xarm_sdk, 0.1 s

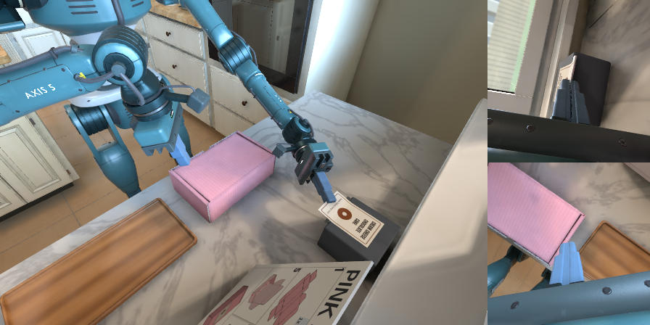R 497 -96 188, 9 21 -97, 72 -69 -8, 0. L 730 109 82, 83 -53 -18, -20 1 -98, 0. Base. Camera 822 -264 511, -50 52 -69, 72 70 1
right.set_servo_cartesian([496.9, -96.4, 187.7, -175.2, -12.2, 44.9])
right.set_gripper_position(0)
left.set_servo_cartesian([730.4, 109.4, 82.5, -100.2, -5.3, -121.7])
left.set_gripper_position(2)
base.move(0.0, 0.0, 0.0)

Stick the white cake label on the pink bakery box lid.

right.set_servo_cartesian([497.8, -96.4, 186.9, -175.1, -12.2, 44.9])
left.set_servo_cartesian([727.7, 110.3, 79.6, -100.9, -5.5, -121.4])
left.set_gripper_position(3)
base.move(0.1, 0.1, 0.0)
